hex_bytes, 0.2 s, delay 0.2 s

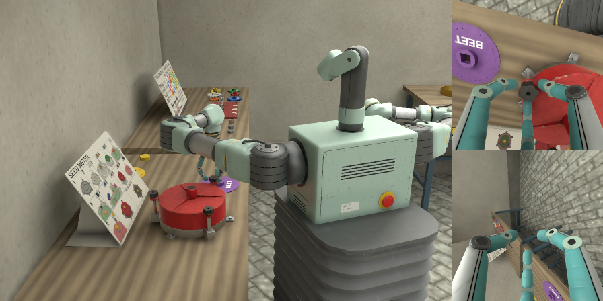R 484 609 1717, -3 58 82, -48 71 -52, 38, tips 0 -27 147, 23 14 146, -23 13 146. L -67 726 1577, 0 100 0, 63 0 -78, 41, tips 0 28 147, 25 -14 147, -25 -15 146. Base. Camera 844, -1 37 93, 100 3 0

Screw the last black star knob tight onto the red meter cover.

800800800800800800BC78008008008008008008008008008008048087FD7FC338C068007C07FF7CE8267FF81F81D7FF800800800
